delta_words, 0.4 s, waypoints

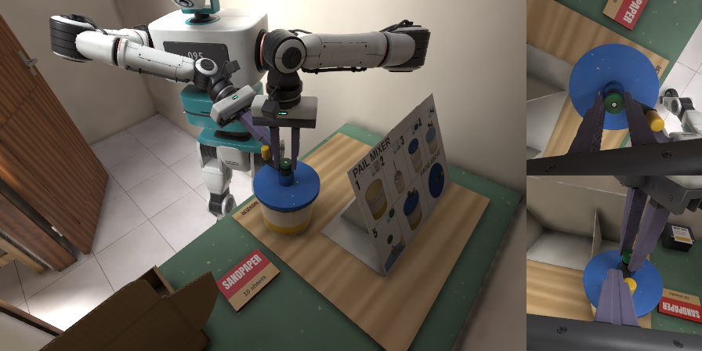R -6 421 536, 64 53 -55, -65 0 -76, 0. L 24 429 477, 0 100 0, -98 0 19, 29. Camera 657, -5 70 71, 100 7 0

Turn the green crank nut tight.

R right 0 open 1 L right 0 cw 33 open 13
